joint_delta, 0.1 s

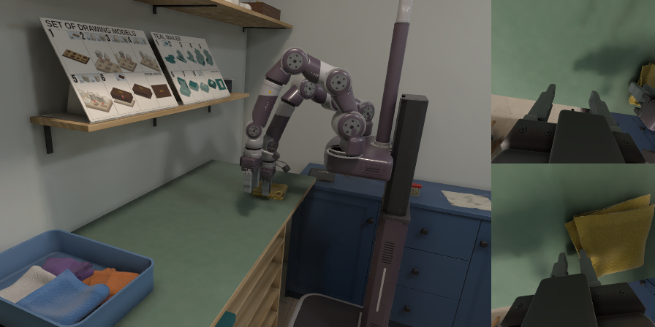R joints -46 70 -10 95 -10 29 51, 378 110 898, 2 -11 -99, 7 -99 11, 26. L joints 20 23 33 105 0 19 -20, 374 307 989, 0 0 -100, 1 -100 0, 66. Torso joints 827. Base. Camera -80 1469 1463, 37 -88 -29, -92 -40 5

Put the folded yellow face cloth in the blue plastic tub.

R509472504528558464446500 L500499500501499500501500 B500500500
